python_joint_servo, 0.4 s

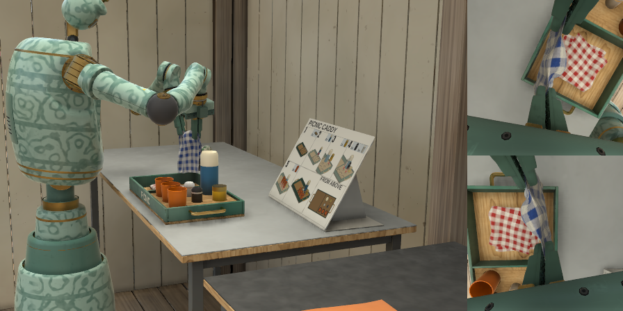R joints 66 54 -54 117 123 -117 -8, 436 -223 205, 4 21 -98, 97 23 9, 3. L joints 67 -8 -62 94 100 -134 56, 411 -127 205, 14 -23 -96, -96 -26 -8, 3. Torso joints 340. Base. Camera -256 -2318 556, 36 91 -19, 93 -37 0
right.servo_j([1.159, 0.936, -0.948, 2.037, 2.142, -2.050, -0.132])
right.gripper.move(0.003)
left.servo_j([1.161, -0.134, -1.082, 1.634, 1.748, -2.340, 0.977])
left.gripper.move(0.003)
torso.move(0.340)
base.move(0.000, 0.000, 0.000)

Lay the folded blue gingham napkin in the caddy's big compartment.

right.servo_j([1.104, 1.011, -0.935, 2.079, 2.069, -1.983, -0.065])
right.gripper.move(0.004)
left.servo_j([1.111, -0.191, -1.037, 1.537, 1.645, -2.276, 0.719])
left.gripper.move(0.002)
